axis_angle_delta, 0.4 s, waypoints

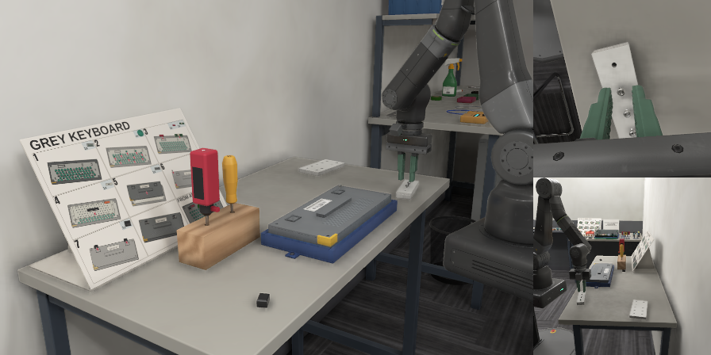R 398 -57 52, 0 1 -100, 96 27 0, 20. Base. Camera -374 1085 448, 74 -61 -28, -64 -77 -2

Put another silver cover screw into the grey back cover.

position: -0.1 -0.4 -1.6; rotation: -0.97 0.03 -0.24 0.7
base: 0.0 0.0 0.0
